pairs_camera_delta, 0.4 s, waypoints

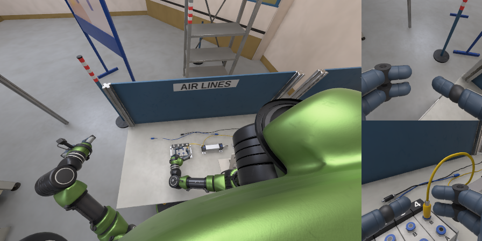R 31 200 878, 52 -65 56, 85 38 -35, 24, tips 0 -21 129, 12 20 131, -12 20 131. L -485 115 580, -63 -12 76, 63 -65 42, 24, tips 0 21 129, 12 -20 130, -12 -20 130. Base. Camera 949, 0 -55 -84

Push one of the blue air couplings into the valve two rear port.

R: position x=-69 y=-19 z=+14 rotation rx=-10.7 ry=-9.6 rz=+22.1 grip=+1 thumb thumb_x=+0 thumb_y=+0 thumb_z=+0 index index_x=+0 index_y=+0 index_z=+0 middle middle_x=+0 middle_y=+0 middle_z=+0 | L: position x=-1 y=+0 z=+1 rotation rx=+0.0 ry=+0.1 rz=+0.0 grip=+1 thumb thumb_x=+0 thumb_y=+0 thumb_z=+0 index index_x=+0 index_y=+0 index_z=+0 middle middle_x=+0 middle_y=+0 middle_z=+0 | base forward=+0 left=+0 turn_left=+0.0
